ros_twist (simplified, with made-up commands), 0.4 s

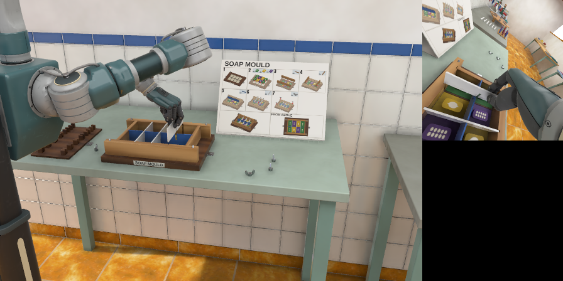R 507 -159 121, 8 -8 -99, 16 -98 9, 0, tips 14 38 124, 23 52 126, 7 54 125, -10 42 56, -22 42 51. Base. Camera -636 -881 669, 81 41 -42, 45 -89 -1

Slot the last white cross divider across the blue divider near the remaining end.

twist: {linear: {x: 0.000, y: -0.002, z: -0.019}, angular: {x: -0.04, y: -0.03, z: 0.00}}
gripper: {position: 0.000}
thumb: {thumb_x: 0.000, thumb_y: 0.000, thumb_z: 0.000}
index: {index_x: 0.000, index_y: 0.000, index_z: 0.000}
middle: {middle_x: 0.000, middle_y: 0.000, middle_z: 0.000}
ring: {ring_x: 0.000, ring_y: 0.000, ring_z: 0.000}
little: {little_x: 0.000, little_y: 0.000, little_z: 0.000}
cmd_vel: {linear: {x: 0.000, y: 0.000}, angular: {z: 0.000}}
